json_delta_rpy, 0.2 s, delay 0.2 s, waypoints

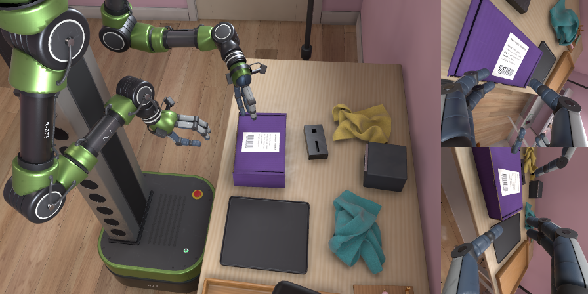R 292 -87 190, 83 4 -56, 56 3 83, 40, tips 0 -29 146, 12 28 147, -12 28 147. L 418 41 163, 27 -51 -82, 37 -72 58, 62, tips 0 34 146, 12 -49 146, -12 -41 147. Base. Camera 546 -830 1175, -16 58 -80, 99 15 -9

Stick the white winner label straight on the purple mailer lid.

{"right": {"position": {"x": -0.5, "y": 0.0, "z": -0.3}, "rotation": {"roll": -0.1, "pitch": 0.0, "yaw": 0.0}, "thumb": {"thumb_x": 0.0, "thumb_y": -0.1, "thumb_z": 0.0}, "index": {"index_x": 0.0, "index_y": 0.1, "index_z": -0.1}, "middle": {"middle_x": 0.0, "middle_y": 0.1, "middle_z": -0.1}}, "left": {"position": {"x": -2.9, "y": 58.5, "z": 42.0}, "rotation": {"roll": 0.8, "pitch": 0.5, "yaw": 0.3}, "grip": 0.40, "thumb": {"thumb_x": 0.0, "thumb_y": 0.1, "thumb_z": 0.0}, "index": {"index_x": 0.0, "index_y": 16.0, "index_z": 1.0}, "middle": {"middle_x": 0.0, "middle_y": 8.0, "middle_z": 0.0}}, "base": {"forward": 0.7, "left": 0.3, "turn_left": 0.0}}
